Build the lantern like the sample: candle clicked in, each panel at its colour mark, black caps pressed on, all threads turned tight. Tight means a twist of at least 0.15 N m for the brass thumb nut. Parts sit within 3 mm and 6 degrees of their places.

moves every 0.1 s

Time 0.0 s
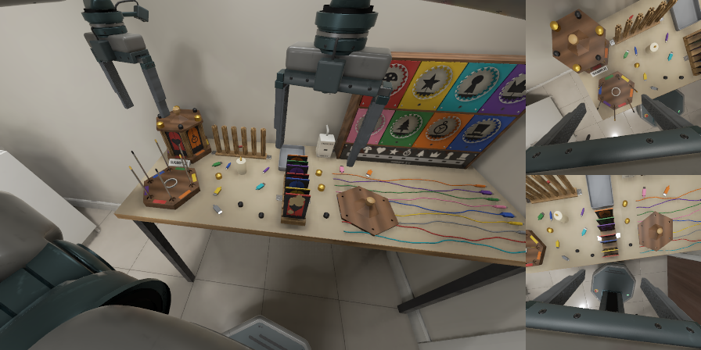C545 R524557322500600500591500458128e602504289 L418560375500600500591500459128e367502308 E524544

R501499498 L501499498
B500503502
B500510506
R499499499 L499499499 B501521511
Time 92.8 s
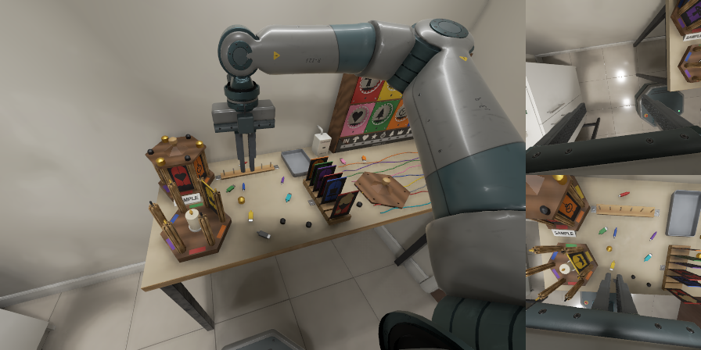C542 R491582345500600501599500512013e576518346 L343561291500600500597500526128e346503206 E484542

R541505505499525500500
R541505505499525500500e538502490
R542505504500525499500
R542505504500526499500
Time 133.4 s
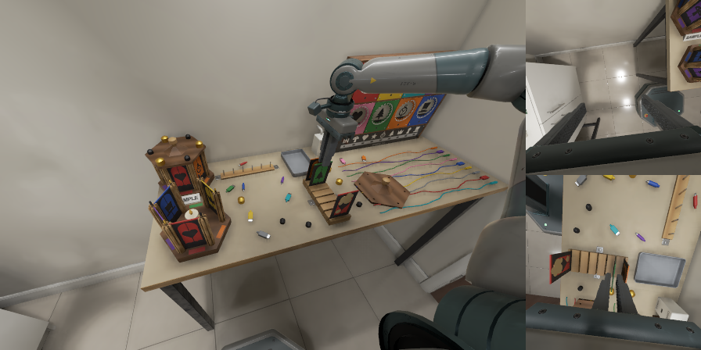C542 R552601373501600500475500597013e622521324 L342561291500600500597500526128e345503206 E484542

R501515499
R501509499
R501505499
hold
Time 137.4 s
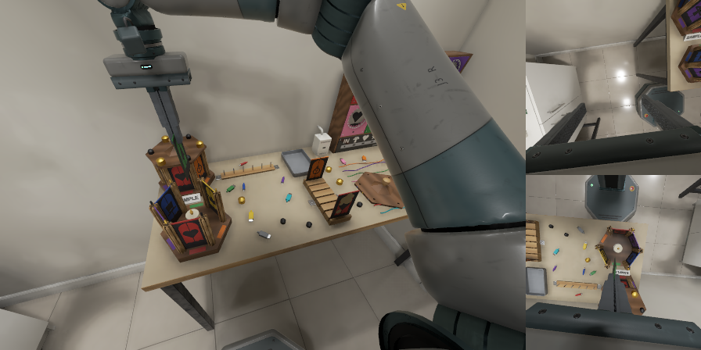C542 R448560346501600500402501479001e532500337 L343561291500600500597500526128e346503206 E484542

R490502501500457501500
R497500500500445501500
R500499500500439501500
R501500499500437501500
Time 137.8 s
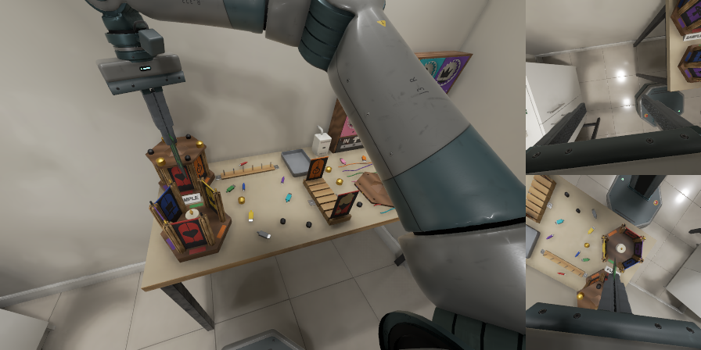C542 R444561346500600500426500432001e529505339 L343561291500600500597500526128e346503206 E484542

R501499499500436500500
R501499499501435500500e495515506
R501499499500437500500
R502499499500446500500
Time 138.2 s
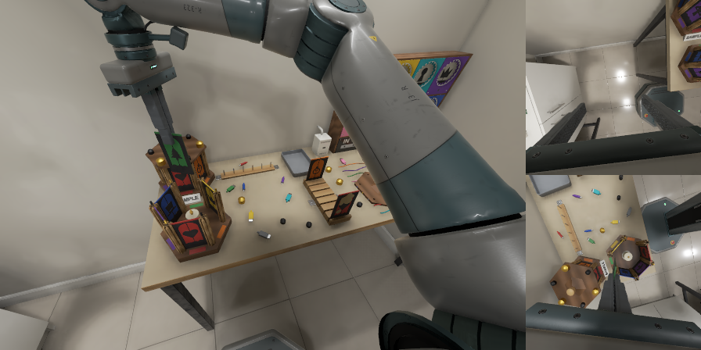C542 R444561346500600500488500401001e528510341 L343561291500600500597500526128e346503206 E484542

R502499499500459500500
R502499499500474500500
hold
hold
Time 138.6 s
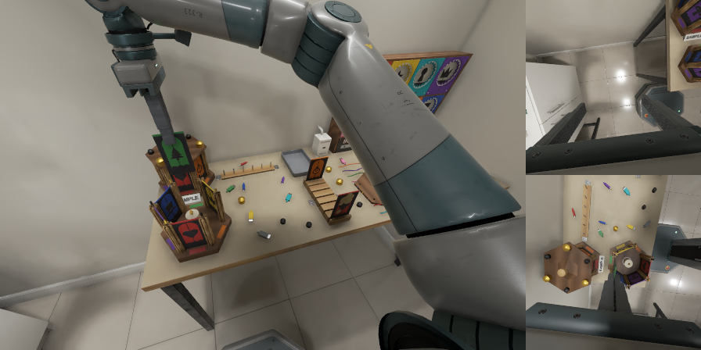C542 R445561346500600500524500403001e528512342 L343561291500600500597500526128e346503206 E484542

hold
hold
hold
R501506500
R501513500
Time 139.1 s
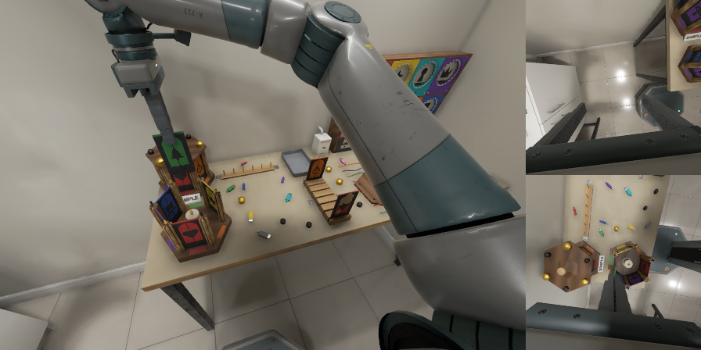C542 R444562346500600500525500403001e528513342 L343561291500600500597500526128e346503206 E484542

R502517500
R502517499
R502516499
R501516499
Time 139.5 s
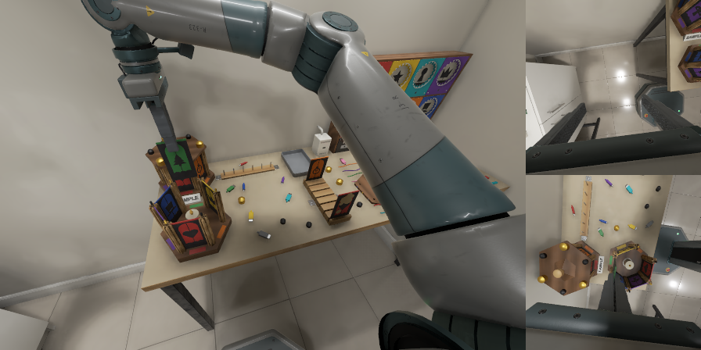C542 R445567347500600500525500403001e528516343 L343561291500600500597500526128e346503206 E484542

R501514499
R501511499
R502507499
hold
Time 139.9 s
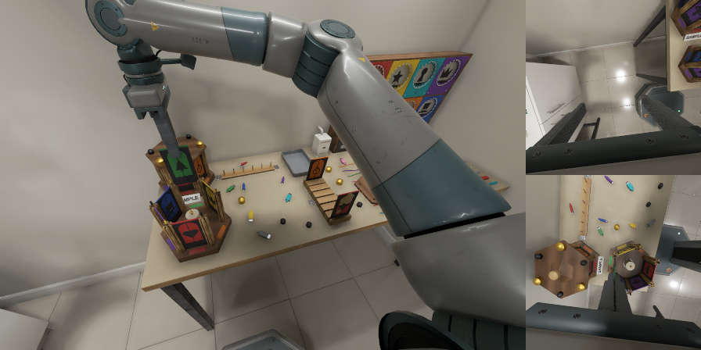C542 R444571347500600500525500403001e528518344 L343561291500600500597500526128e346503206 E484542

hold
hold
hold
R501511500
R501525500
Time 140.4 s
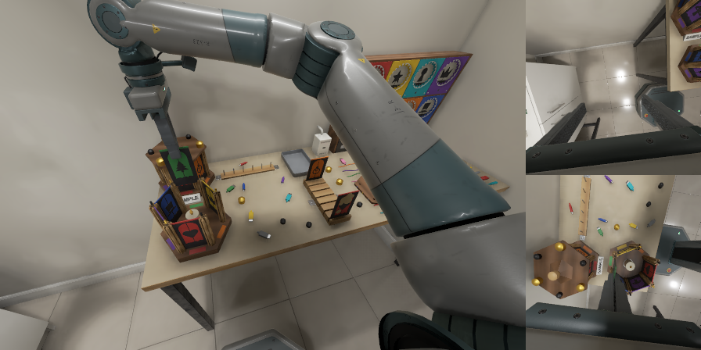C542 R445572347500600500525500403001e529519345 L343561291500600500597500526128e346503206 E484542

R501542500e501520507
R501552500e501527509
R502555499
R502552499
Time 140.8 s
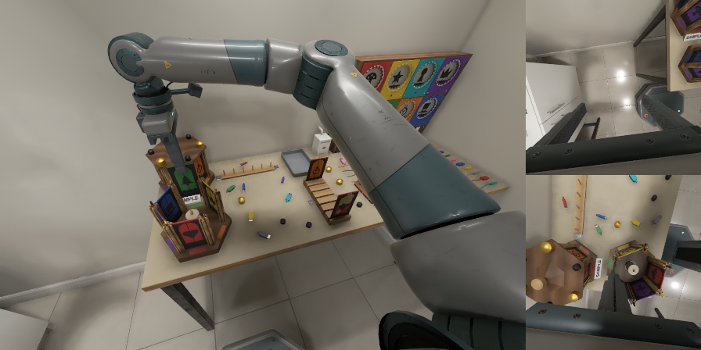C542 R444587347500600500525500403001e529526347 L343561291500600500597500526128e346503206 E484542

R502542499
R501532499
R501521499
R501514499
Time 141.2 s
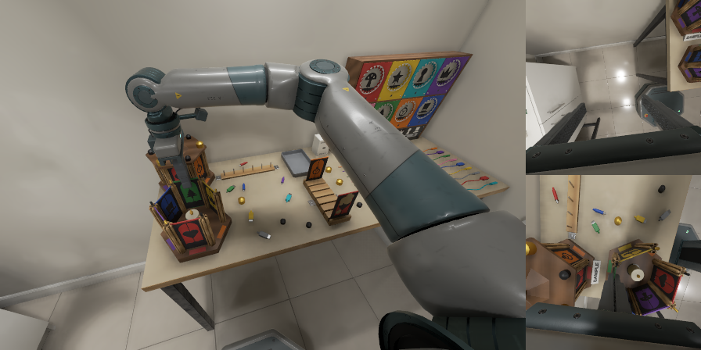C542 R445599347500600500525500403001e530533349 L343561291500600500597500526128e346503206 E484542

R501507499
hold
hold
R501502499500500500512
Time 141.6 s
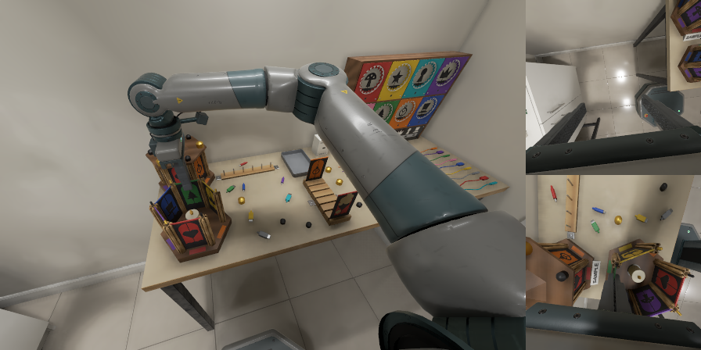C542 R444601347500600500525500403001e530534349 L343561291500600500597500526128e346503206 E484542

hold
hold
hold
R502495499
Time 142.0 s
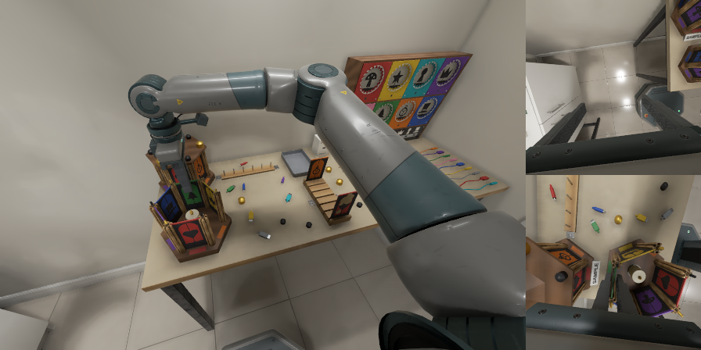C542 R444602347500600500525500403013e530534349 L343561291500600500597500526128e346503206 E484542

R502483499
R502467500
R505450501
R512441503
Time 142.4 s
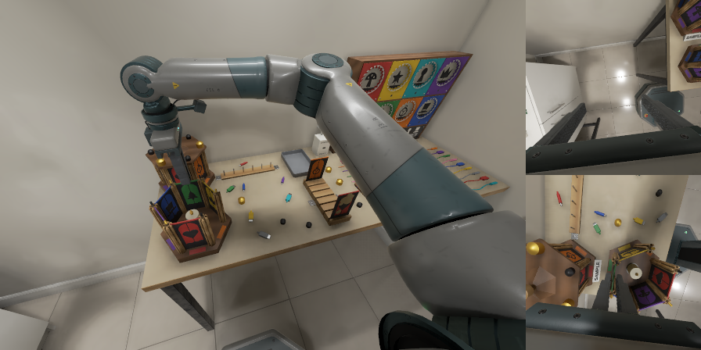C542 R445591347500600500525500403013e530530348 L343561291500600500597500526128e346503206 E484542

R530449508
R547465514
R562484519
R568497521
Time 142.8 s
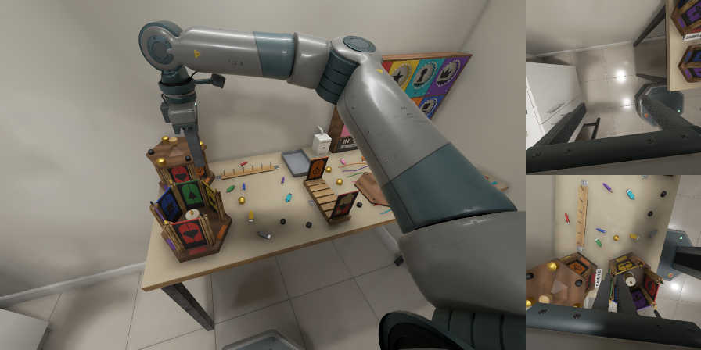C542 R459581351500600500525500403013e542524349 L343561291500600500597500526128e346503206 E484542

R571505522e566506506
R571508521
R571508521
R572508521
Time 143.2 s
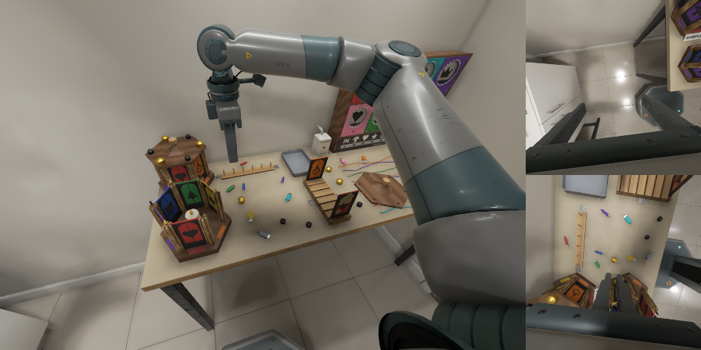C542 R481583358500600500525500403013e563525350 L343561291500600500597500526128e346503206 E484542

R572509522
R572510522
R572509522
R572509522e560512485
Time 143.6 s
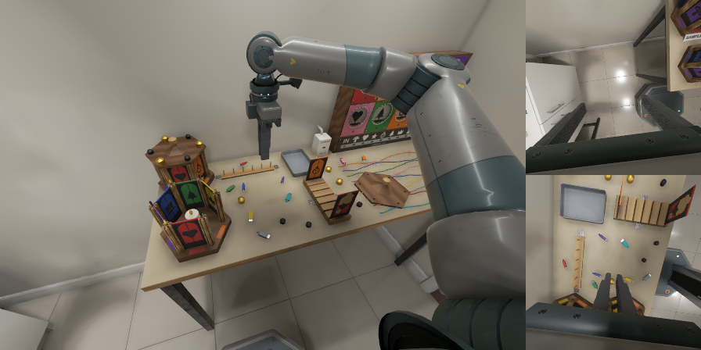C542 R504586365500600500525500403013e584530347 L343561291500600500597500526128e346503206 E484542

R572509522
R572509522
R572509522
R571509522
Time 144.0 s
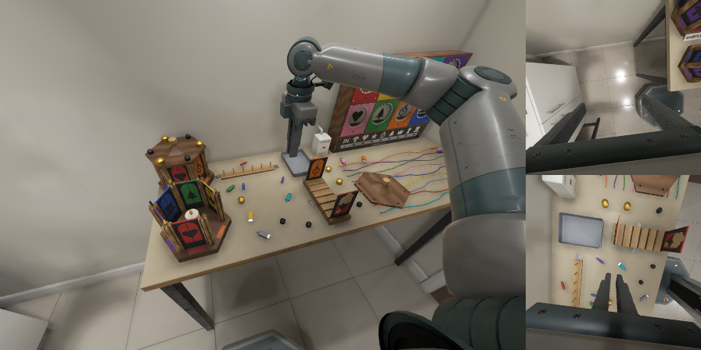C542 R526589372500600500525500403013e602534341 L342561291500600500597500526128e345503206 E484542

R568509521
R564508520e540511478
R554506516e532508481
R542505512e523504485
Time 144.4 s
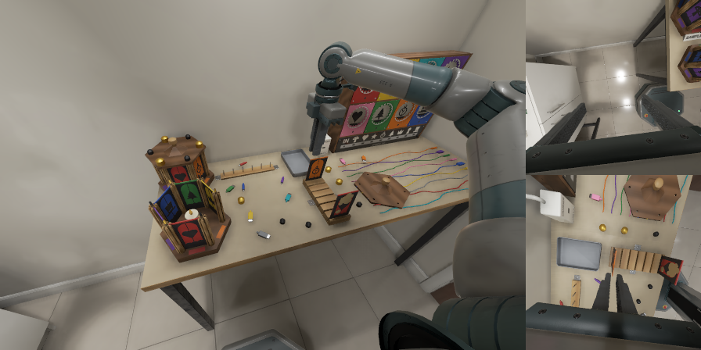C542 R546592378500600500525500403013e616539334 L342561291500600500597500526128e345503206 E484542

R527503507
hold
hold
R502499500500501500500
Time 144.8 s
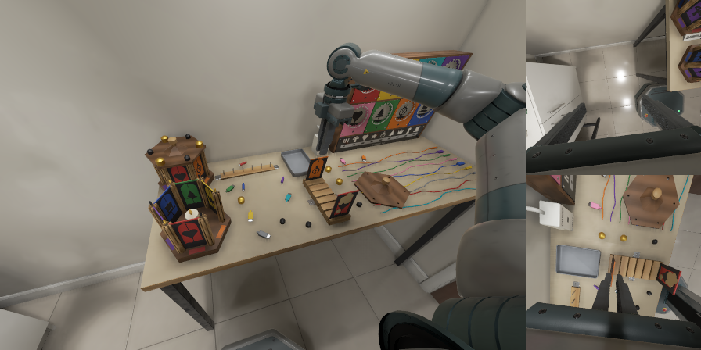C542 R551592379500600500525500403013e620539331 L342561291500600500597500526128e345503206 E484542

hold
hold
R500506500500499500500
R500513500500497500500
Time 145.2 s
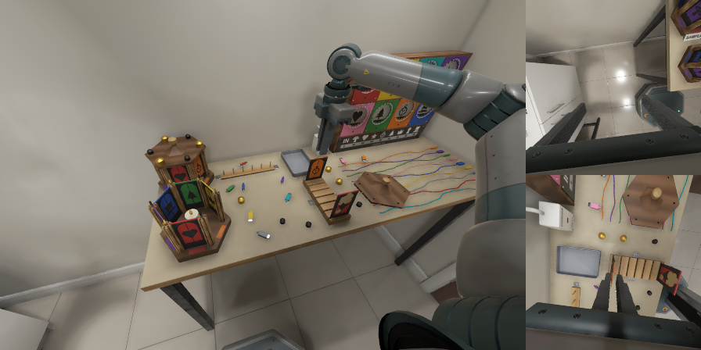C542 R551593380500600500525500403013e620539331 L342561291500600500597500526128e345503206 E484542

R500523500
R500528500
R501527500
R501521499
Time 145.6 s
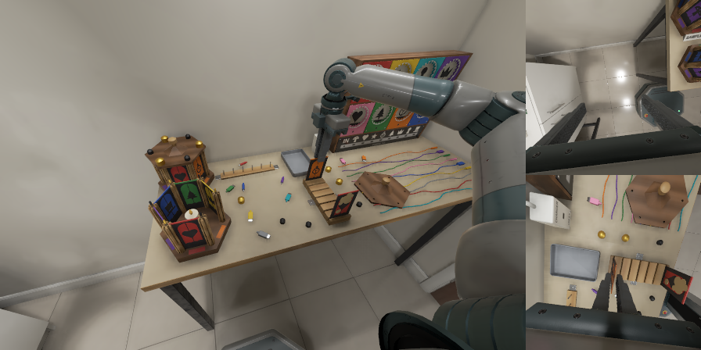C542 R551602380500600500527500404013e620543332 L342561291500600500597500526128e345503206 E484542

R501515499
R500509499
R501505499
hold
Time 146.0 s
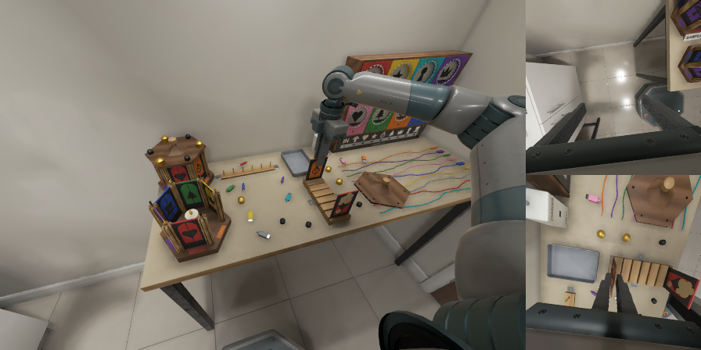C542 R551605380500600500527500404013e620544332 L342561291500600500597500526128e345503206 E484542

R501501499
R500500499501500500487
hold
hold
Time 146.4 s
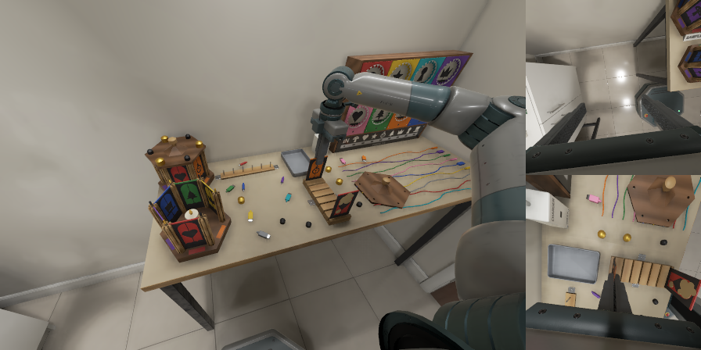C542 R551605380500600501527501404001e621545331 L342561291500600500597500526128e345503206 E484542

hold
hold
hold
R501484498
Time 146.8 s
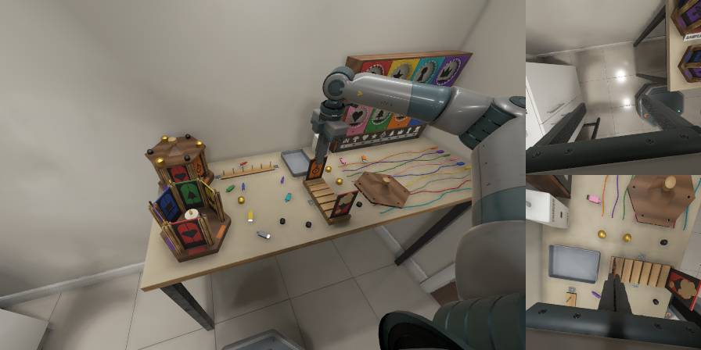C542 R550605380500600502526502404001e621545331 L342561291500600500597500526128e345503206 E484542

R501468497
R498449496498499500500
R493439493499497500500e487472505
R479443485499492500500
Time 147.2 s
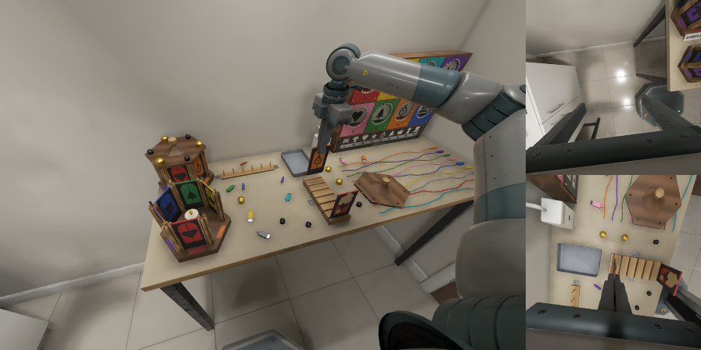C542 R549590379500600500528501404001e619540332 L342561291500600500597500526128e345503206 E484542

R465452476500487500500
R453463468500483499500
R447471463500481499500
R444475460500480500500e462480517
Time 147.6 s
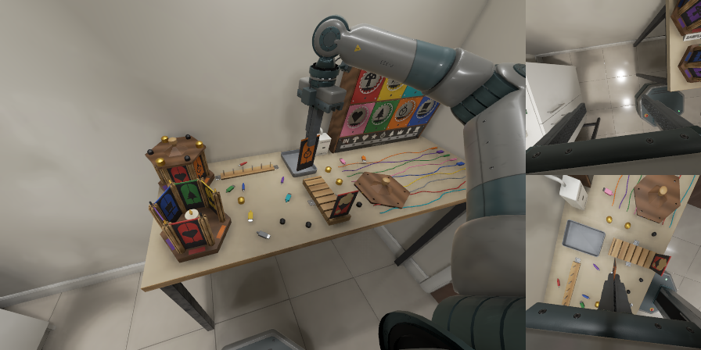C542 R534578370500600501545500411001e611532336 L342561291500600500597500526128e345503206 E484542

R443477460499480500500e458479517
R443477460499480500500e456479516
R442478460499479500500e453480516
R442478460500479501500e450480514
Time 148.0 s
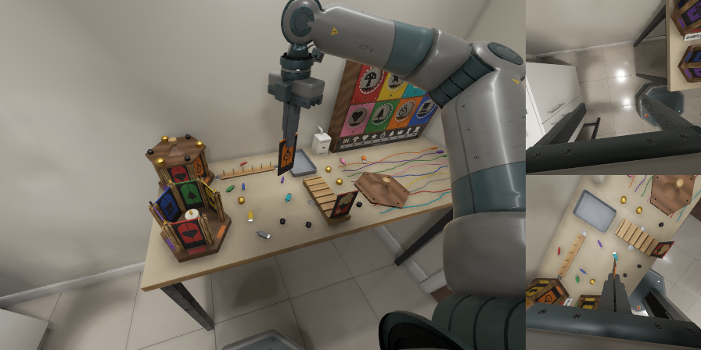C542 R516571358501600500564500423001e598525341 L342561291500600500597500526128e345503206 E484542

R442478460500479501500e448478512
R443478459500480501500e448468505
R443478459499480500500e446468503
R443478460499480500500e444470501
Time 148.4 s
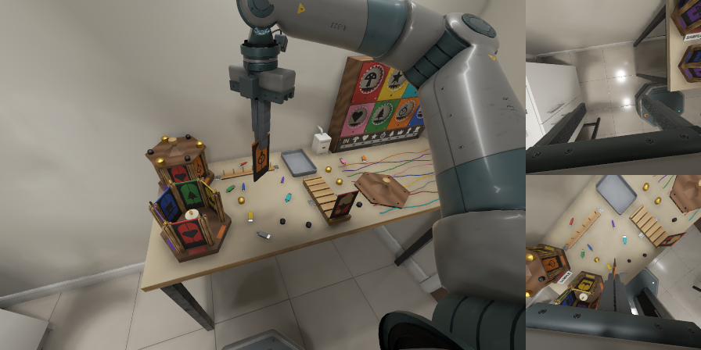C542 R497564345501600500580500440001e582516344 L343561291500600500597500526128e346503206 E484542

R443478460499479500500e441476501
R443478460500479501500
R444479460500479501500
R446486461500481501500
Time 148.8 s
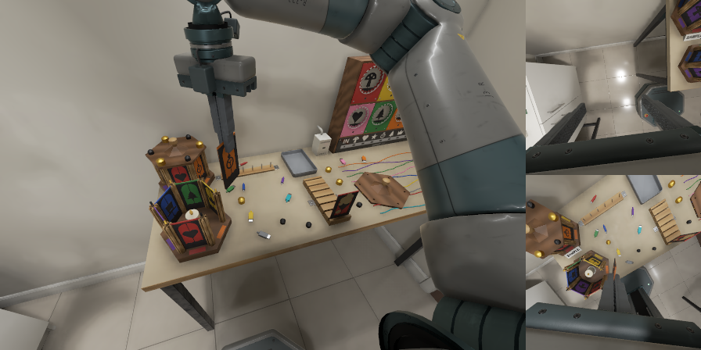C542 R478558334501600500591500459001e563509344 L343561291500600500597500526128e346503206 E484542

R450494465500482501500
R463506474500487501500
R477515483500491500500
R490515491e487507502
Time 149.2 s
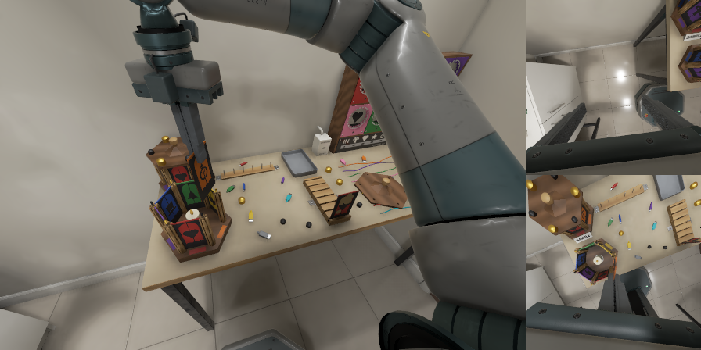C542 R466560326501600501596500473001e548508344 L343561291500600500597500526128e346503206 E484542

Re494504501
R500503498
R501500499500500501500
hold
hold
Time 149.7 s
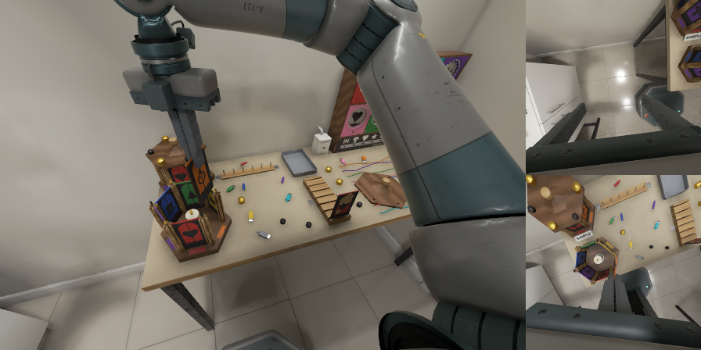C542 R465561325500600500597500474001e547508344 L343561291500600500597500526128e346503206 E484542

R501506500
R501513500
R501517499
R502516499
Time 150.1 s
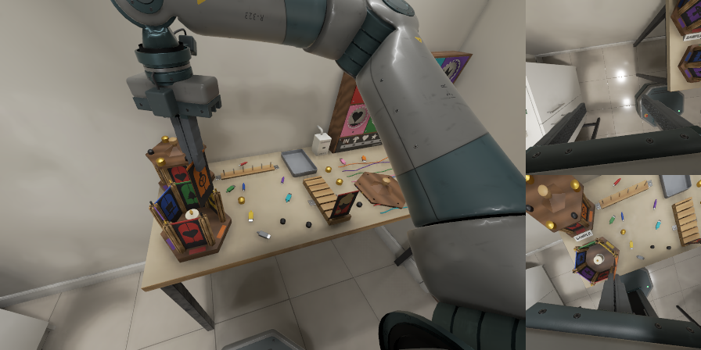C542 R465565325500600500597500474001e547510345 L343561291500600500597500526128e346503206 E484542

R502516499
R502516499
R501514499
R501511499
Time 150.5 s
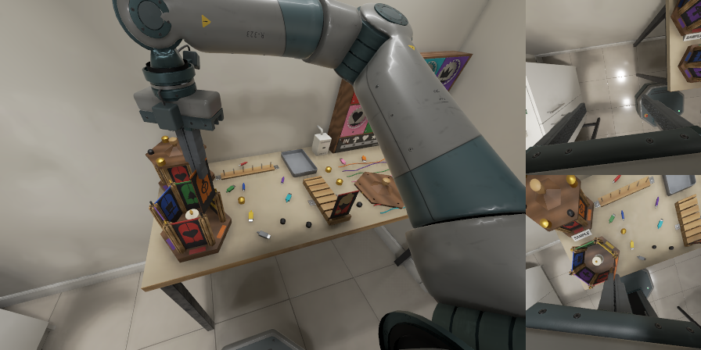C542 R465570325500600500597500474001e547513346 L343561291500600500597500526128e346503206 E484542

hold
hold
hold
hold
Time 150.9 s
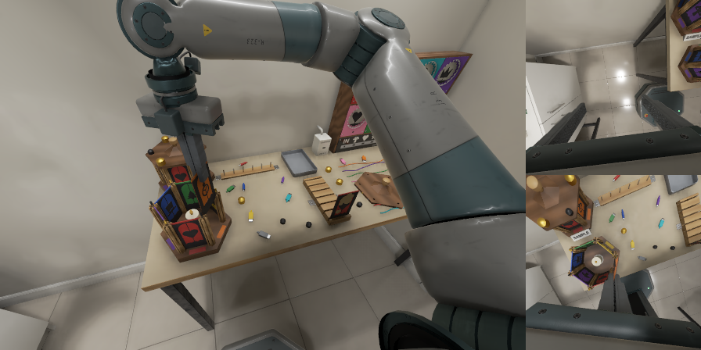C542 R465572325500600500597500474001e547514346 L343561291500600500597500526128e346503206 E484542

R501512500
R501526500
R501542500e499522508
R501552500
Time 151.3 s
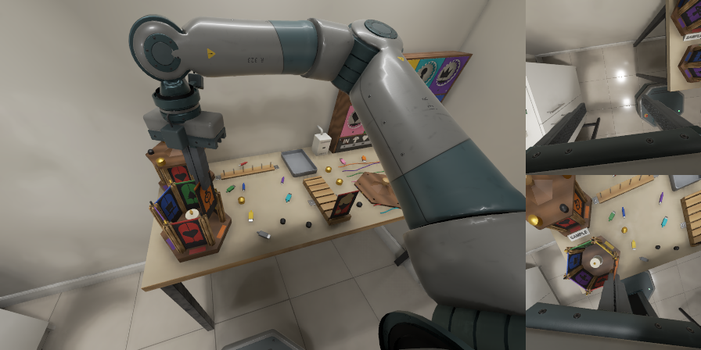C542 R465580326500600500597500474001e547518348 L343561291500600500597500526128e346503206 E484542

R502555499
R502552499
R501542499
R501532499
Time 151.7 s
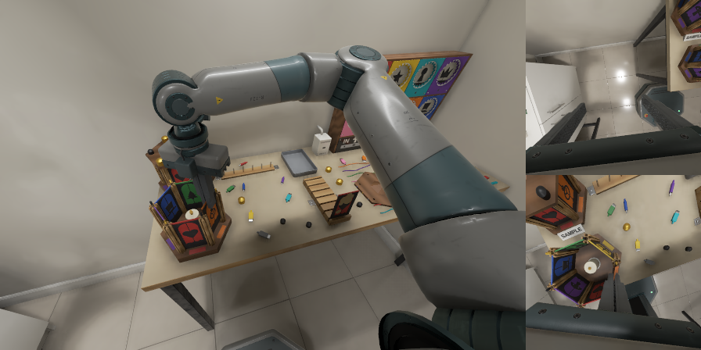C542 R466596325500600500597500474001e547527351 L343561291500600500597500526128e346503206 E484542

R501521499
R501514499
R501508499
hold
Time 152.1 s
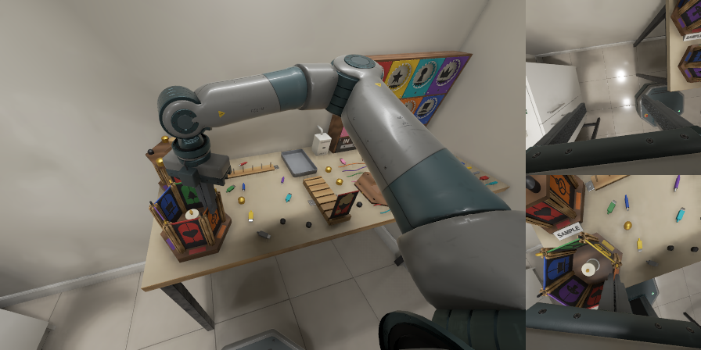C542 R465601326500600500597500474001e546531352 L343561291500600500597500526128e346503206 E484542

hold
hold
R501501499500500500512
hold
hold
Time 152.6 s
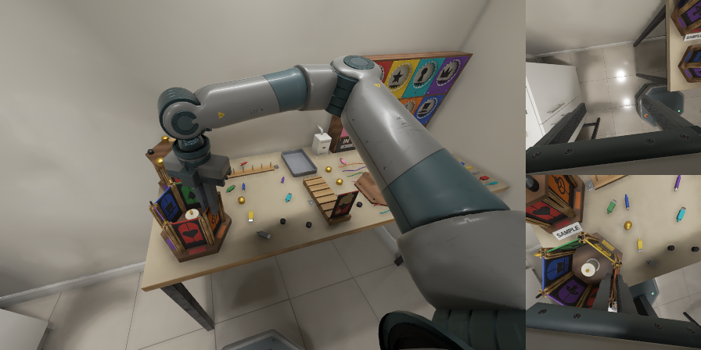C542 R465601325500600500597500474013e546531352 L343561291500600500597500526128e346503206 E484542

hold
R502491499
R502477500
R504459501
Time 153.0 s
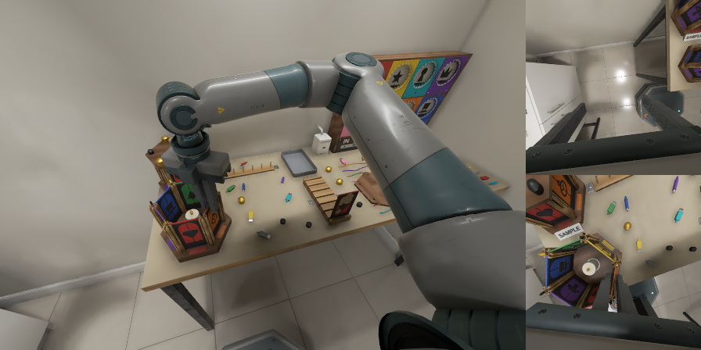C542 R466598325500600500597500474013e546530351 L343561291500600500597500526128e346503206 E484542

R508444502e509467492
R521445505e522470493
R539459511e541480496
R556479516e557496499
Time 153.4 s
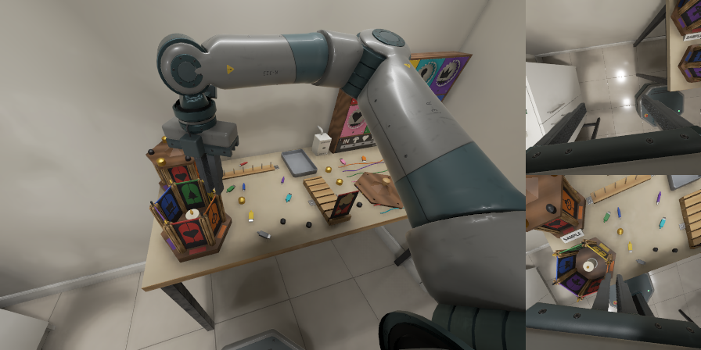C542 R473583328500600501597500474013e553521349 L343561291500600500597500526128e346503206 E484542

R566496520e567506499
R570506521499500500533e571514497
R571510521e572517494
R571512520
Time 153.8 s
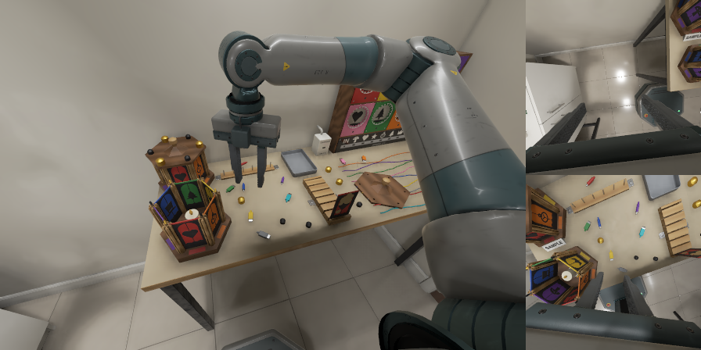C542 R494584334499600500597501474046e575524348 L343561291500600500597500526128e346503206 E484542

R571512520
R571512521
R571512521e569520477
R571513521
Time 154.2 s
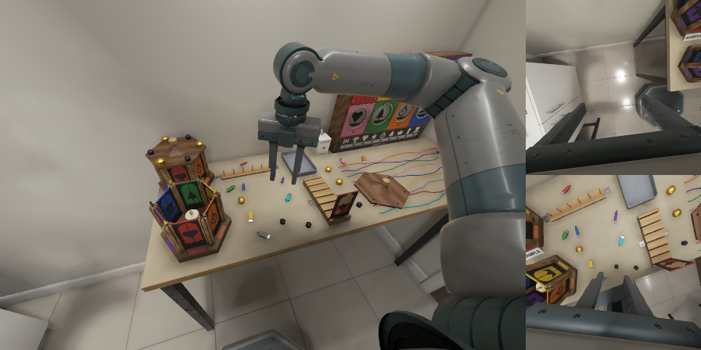C542 R517588341499600500597501474046e599531342 L343561291500600500597500526128e345503206 E484542

R571513521
R571512521
R571512521
R571512521e555518461
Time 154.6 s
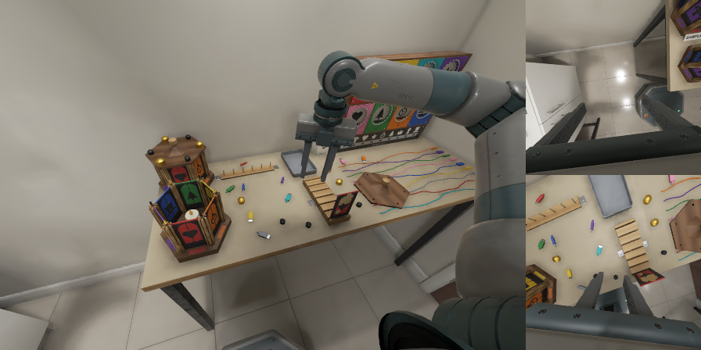C542 R539592348499600499597501474046e619538332 L342561291500600500597500526128e345503206 E484542

R571512521
R571513521
R571513521
R571513521
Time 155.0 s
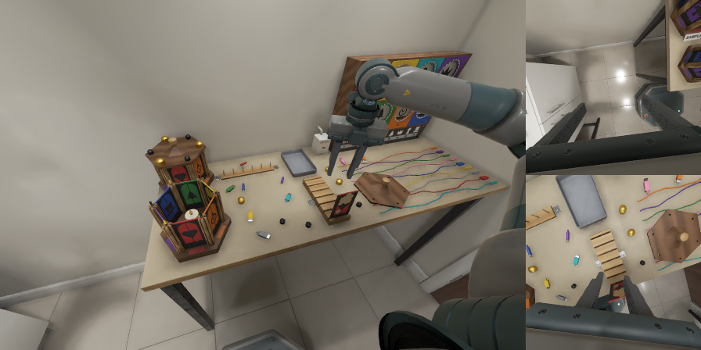C542 R561596354499600499597501474046e634544318 L342561291500600500597500526128e345503206 E484542

R571512521
R571512521
R571512521
R571512521
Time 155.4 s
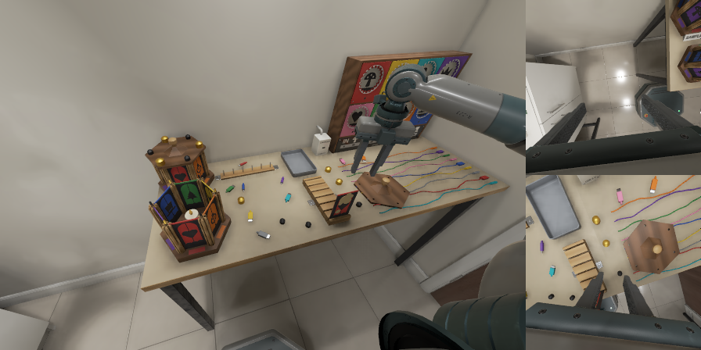C542 R583601361499600499597501474046e644549306 L342561291500600500597500526128e345503206 E484542

R571512521
R569512520
R566512520
R558510517
